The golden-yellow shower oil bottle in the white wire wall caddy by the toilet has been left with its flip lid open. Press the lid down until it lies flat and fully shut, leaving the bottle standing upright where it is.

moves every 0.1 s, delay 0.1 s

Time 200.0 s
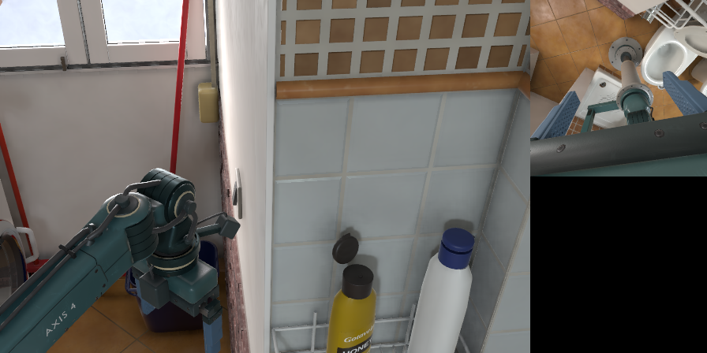C536 R474666392500600500578500438110

hold
R504497498502502499500
R511491495505504497500
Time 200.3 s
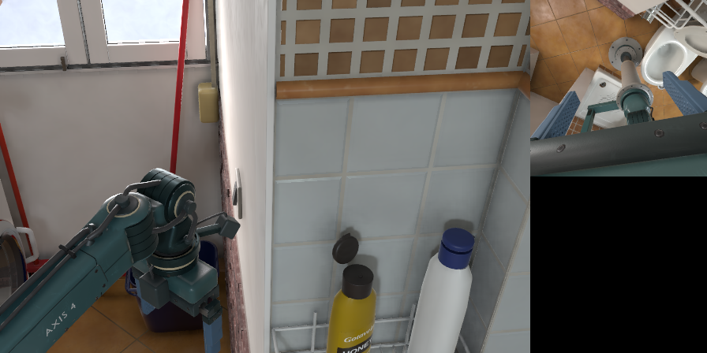C536 R474666392500600500578500438110

R520485491508507494500
R526480488510509491500
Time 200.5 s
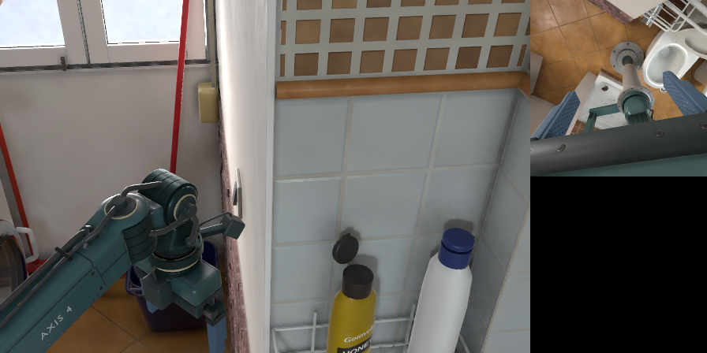C536 R477664391503600505576501435110

R529477485511511490500
R530476484511511488500
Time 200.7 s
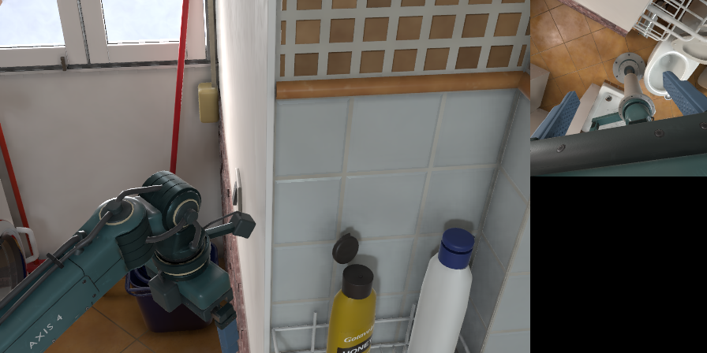C536 R482659388510599512571501430110

R531475483510511488500
R532474481509511487500
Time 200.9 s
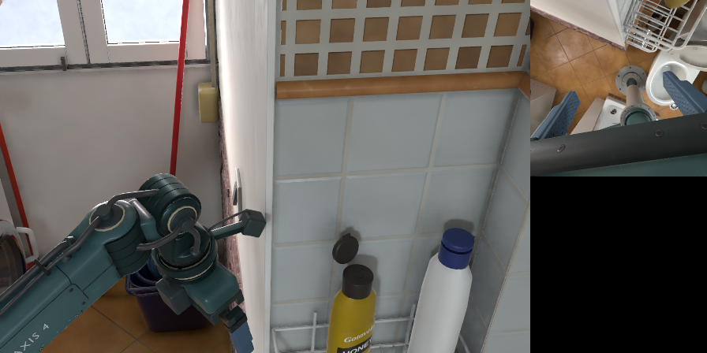C536 R488654385519596518565501424110

R530475482508511488500
R527477484507510488500
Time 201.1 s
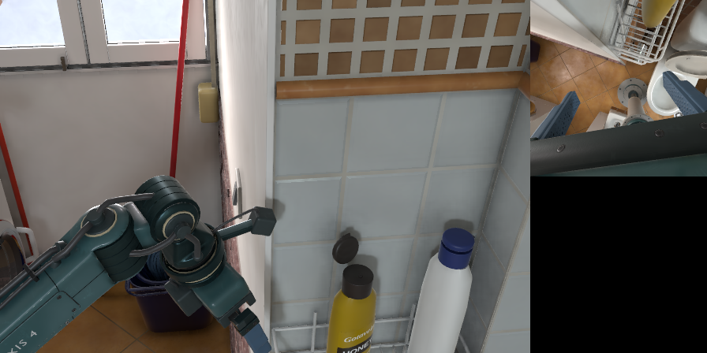C536 R495648381529593522559501419110

R525478486506509489500
R527475487506510488500
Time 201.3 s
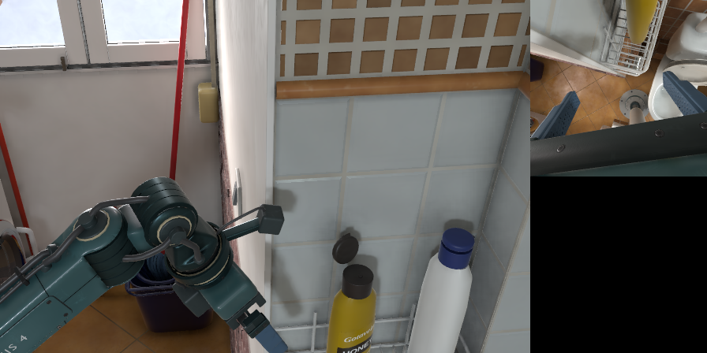C536 R500644379538589525554500416110

R530471490506511486500
R533468495506511485500
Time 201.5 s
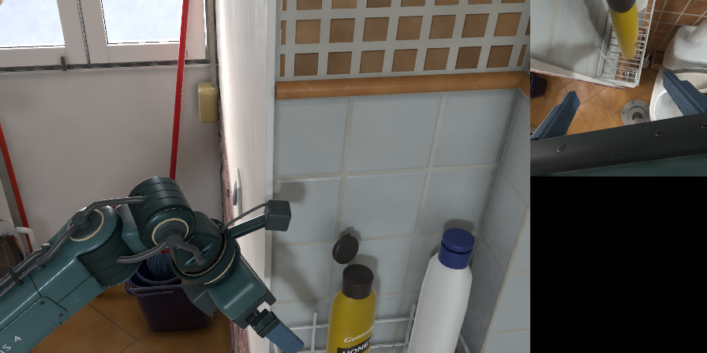C536 R505638376547584526547501412110

R532467500505511485500
R528472504505509487500
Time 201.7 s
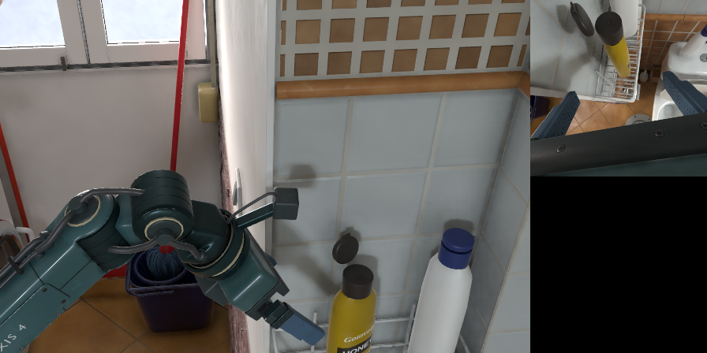C536 R512631376557578526541500409110

R521479505504506491500
R511489503502503495500
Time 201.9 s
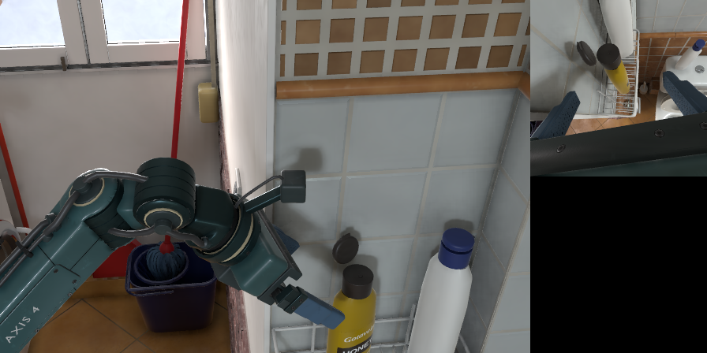C536 R517626377565572525535500406110

hold
hold
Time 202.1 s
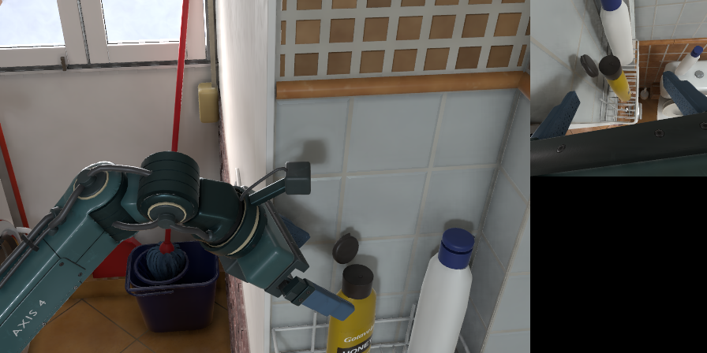C536 R519624377568570524534500406110

hold
R511500505
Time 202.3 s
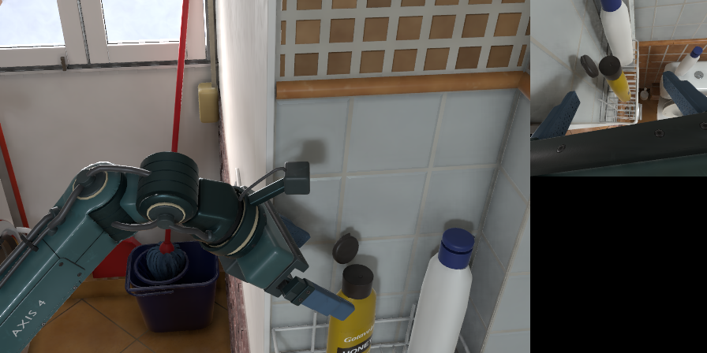C536 R519624377568570524534500406110

R521500509
R526500508499501500500
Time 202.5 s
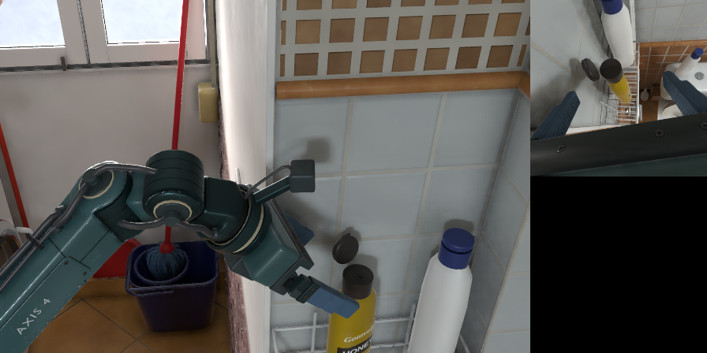C536 R522624378568570524534500406110

R524498504
R521495496
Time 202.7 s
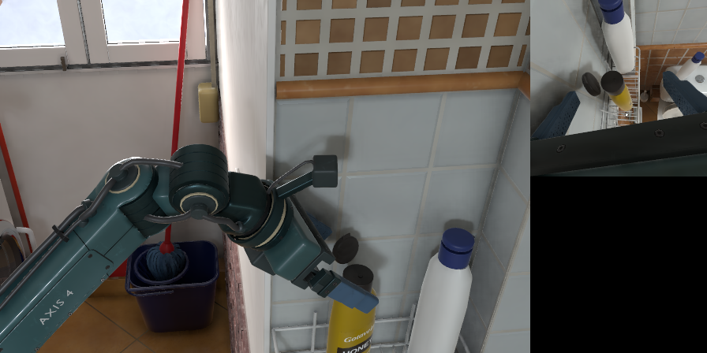C536 R527624380568570523533499406110

R517492488500501500500
R513493486499501499500
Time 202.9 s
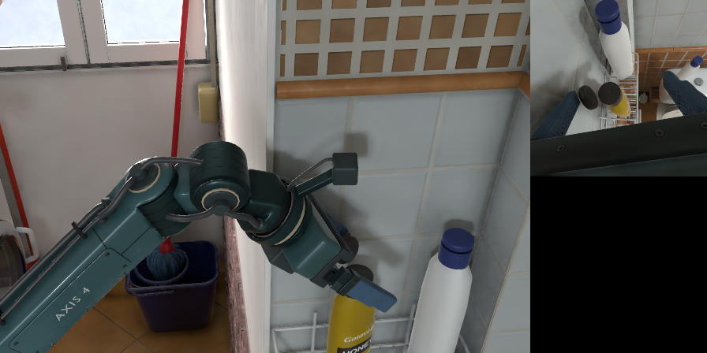C536 R531623378568570523533499406110

R510497487499501499500
R508501488
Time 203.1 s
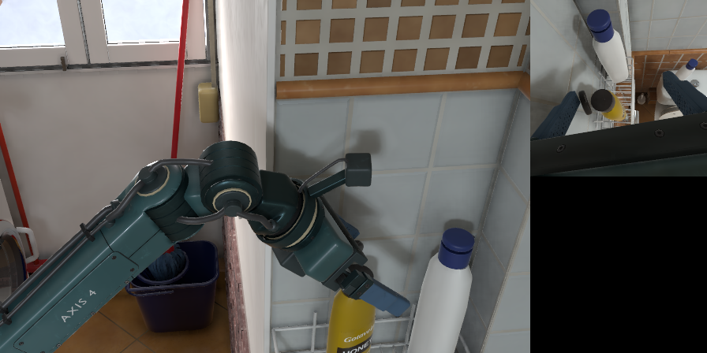C536 R534621376568570522532498405110

R507503488499501500500
R506506489
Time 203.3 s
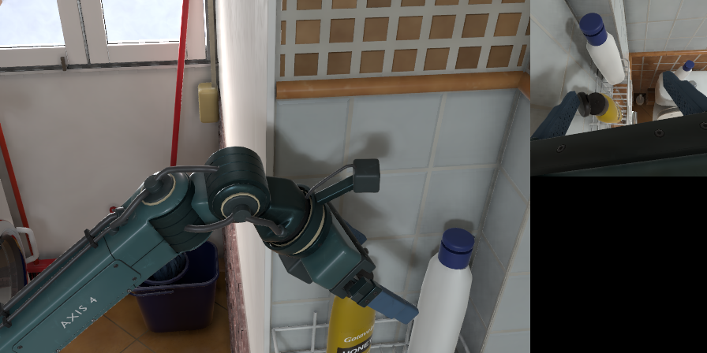C536 R535622374568570521532498405110

R505509490
R504509493500501500500
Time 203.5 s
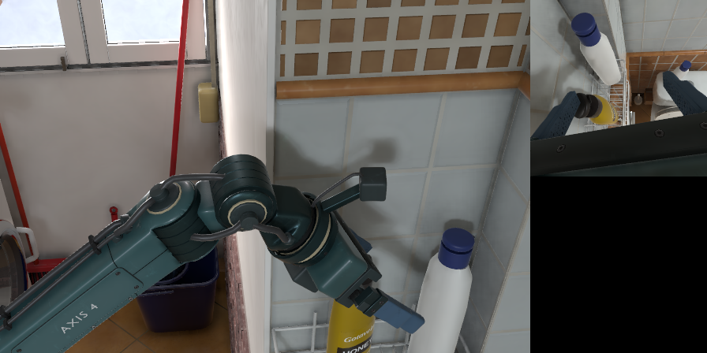C536 R537623371568570520531497405110

R502508496
R501506498
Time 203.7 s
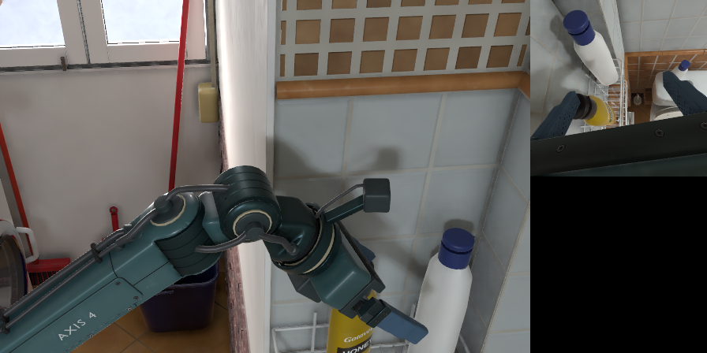C536 R537625370569570520531497405110

R500504499
hold
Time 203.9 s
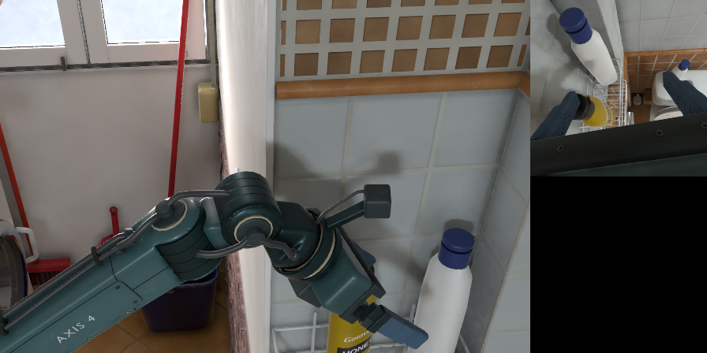C536 R538626369569570520530497405110

hold
R500502499499500500500
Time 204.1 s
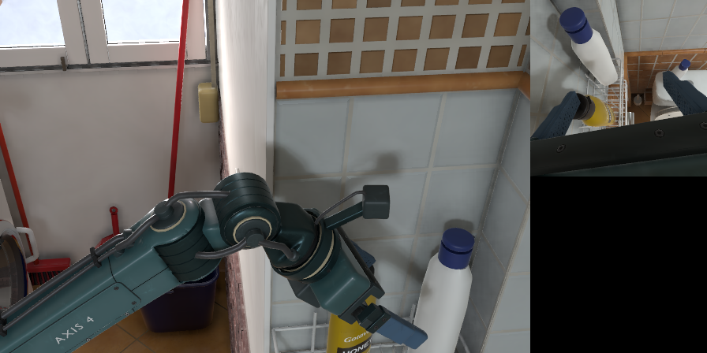C536 R537626370569570520530498405110

hold
R501502500
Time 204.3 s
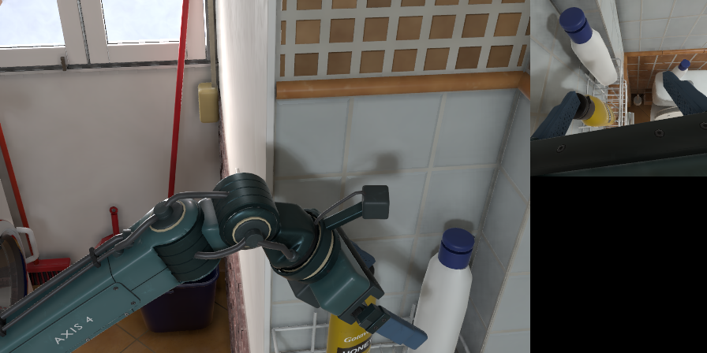C536 R537626369569570520530497405110

hold
R501497500
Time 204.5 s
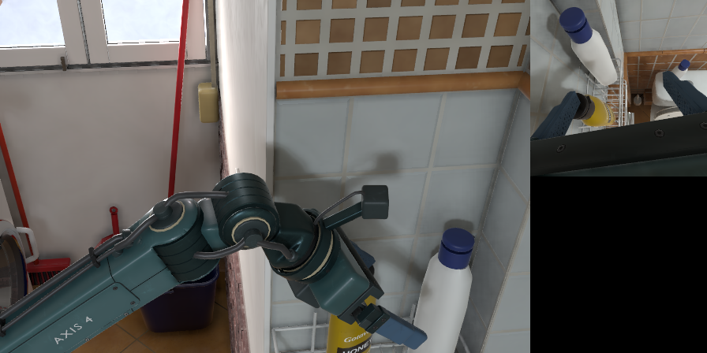C536 R537626369569570520530497405110

R500490500500500500500
R494479498
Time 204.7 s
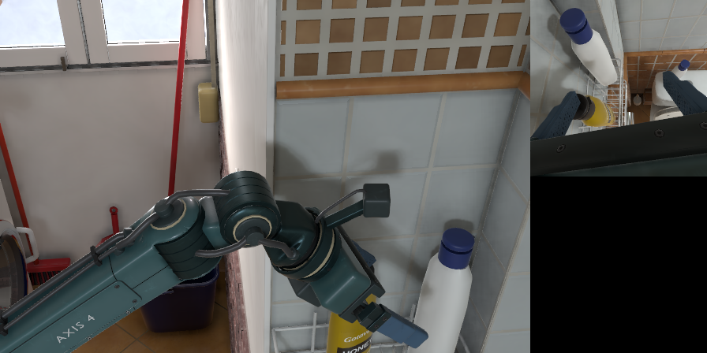C536 R537625369569570520530497405110

R482468494501499499500
R473466492
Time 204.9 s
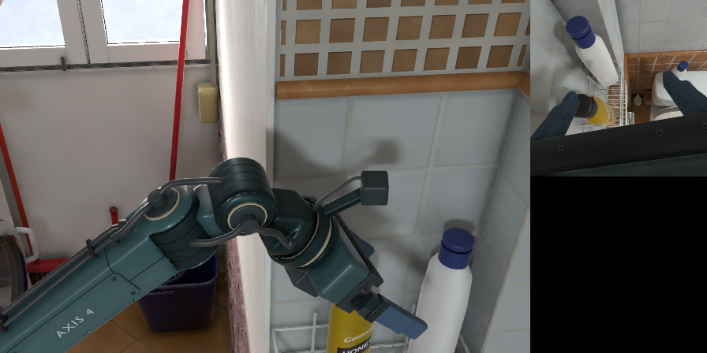C536 R536620369569570520530498405110

R472469491501499499500
R480480494
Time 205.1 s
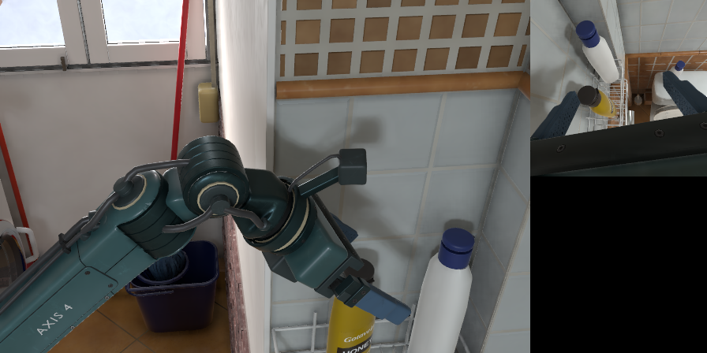C536 R530613367569569521531498405110

R490490496
hold
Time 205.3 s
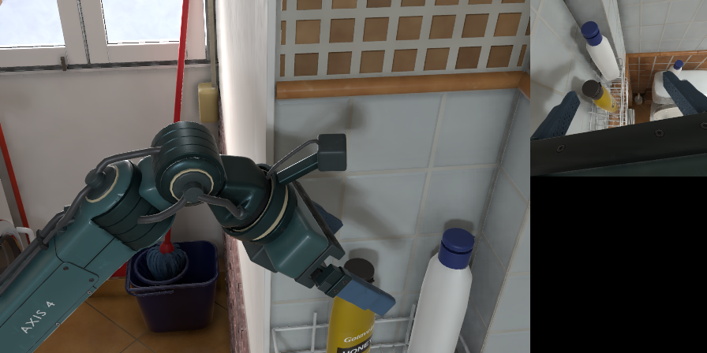C536 R526610366570568522532498405110

hold
hold
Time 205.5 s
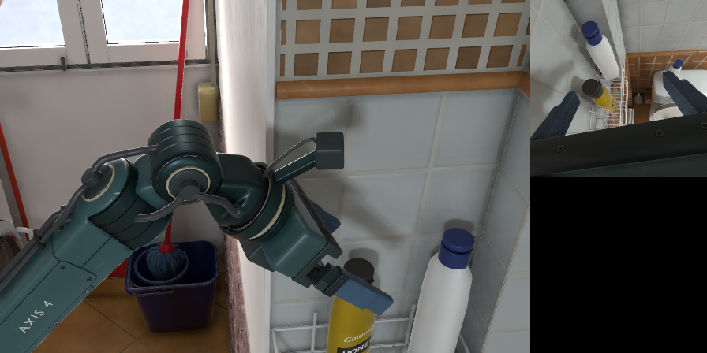C536 R526609366569569522532498405110

hold
hold
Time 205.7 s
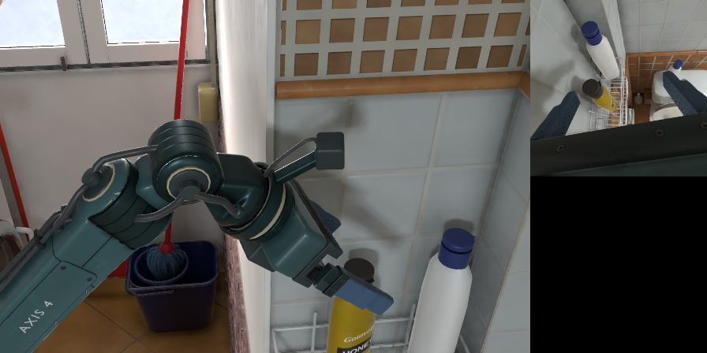C536 R526609366569569522532498405110

hold
hold
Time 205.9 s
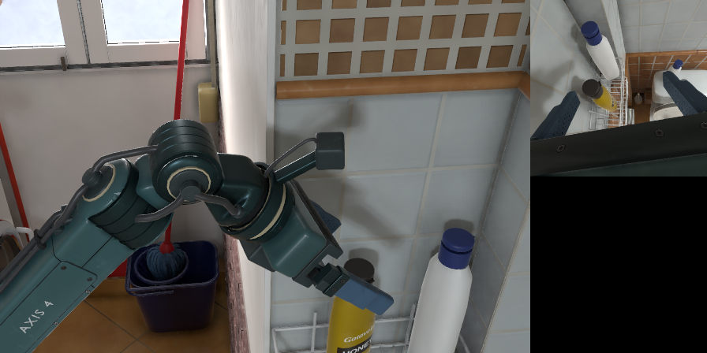C536 R526609366569569522532498405110

hold
hold
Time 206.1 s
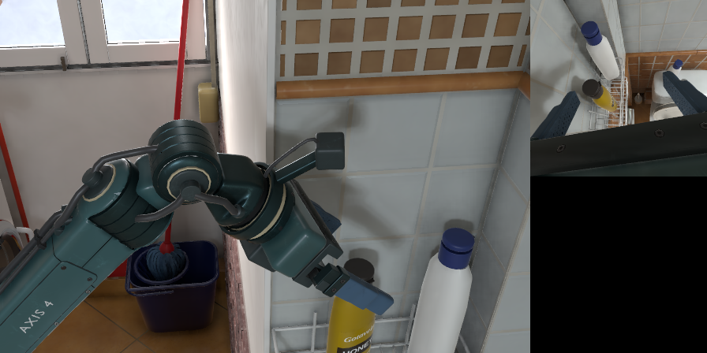C536 R526609366569569522532498405110

hold
hold
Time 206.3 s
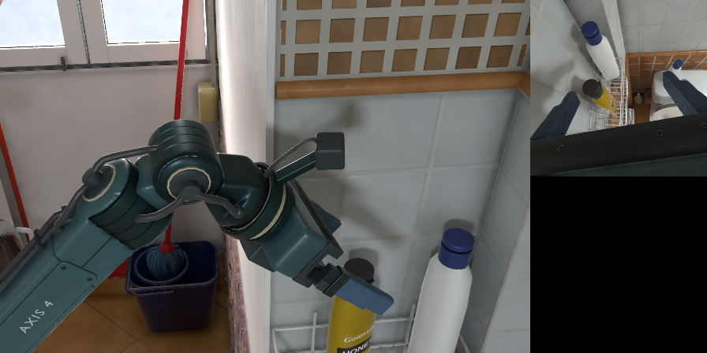C536 R526609366569569522532498405110

hold
hold
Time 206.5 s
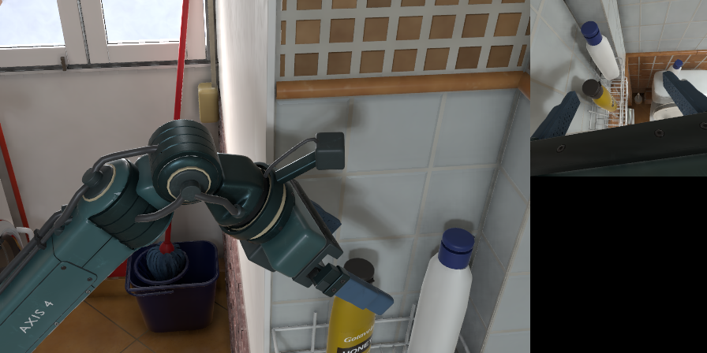C536 R526609366569569522532498405110

hold
hold
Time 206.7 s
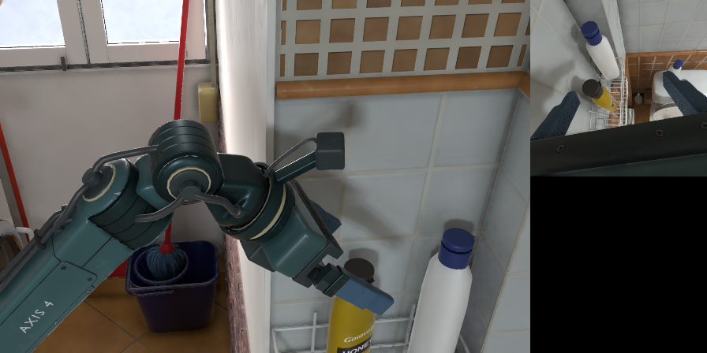C536 R526609366569569522532498405110

done
